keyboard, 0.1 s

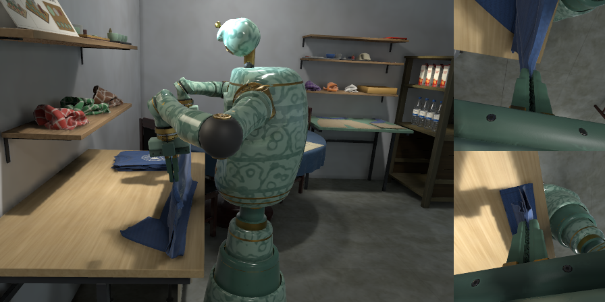R -161 343 1575, 13 99 0, 99 -13 5, 3. L -137 342 950, 13 99 1, 99 -14 6, 3. Base. Camera 1397, 1 26 97, 100 -5 0

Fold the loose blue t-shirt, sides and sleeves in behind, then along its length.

R> x3 L> x2
